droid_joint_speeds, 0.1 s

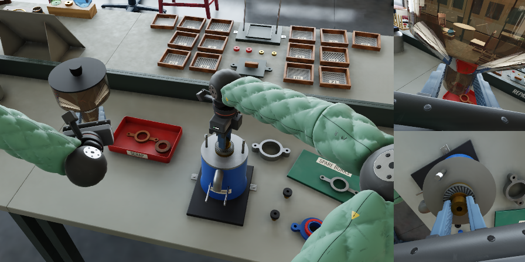R joints 125 31 -128 97 -61 70 151, 814 -144 211, 0 0 -100, 98 -18 0, 25. L joints 133 36 -121 137 -138 109 -59, 669 181 371, 86 48 -16, 49 -87 0, 47. Torso joints 505. Base. Camera 103 -318 1016, 65 24 -72, 31 -95 -4

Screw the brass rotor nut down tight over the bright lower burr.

[-0.02, 0.01, 0.03, 0.00, -0.02, 0.02, -0.36, 0.68, 0.00, 0.00, 0.00, 0.00, 0.00, 0.00, 0.00, 0.66, -0.002, 0.000, 0.000, 0.00]
